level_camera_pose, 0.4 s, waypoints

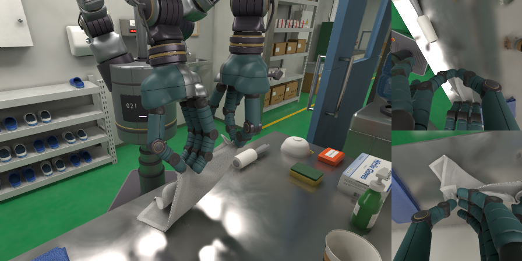R -27 304 479, 14 97 -18, 83 -2 56, 3, tips 0 -15 230, 37 13 233, 0 16 234, -37 14 233. L 123 289 588, -1 100 0, 35 0 -94, 0, tips 0 16 231, 37 -129 230, 0 -12 233, -37 -130 230. Camera 493, 0 42 91, 100 -1 0
R493576370514597482583498556003t500500500i500500500m500500500r500500500 L531572397499600500535500406000t500500500i500500500m500500500r500500500

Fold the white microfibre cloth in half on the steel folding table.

R501557360522593472580499560000t500503499i500501500m500496498 L538555389500600501520501402000t500494498i500503502m500508497r500505502
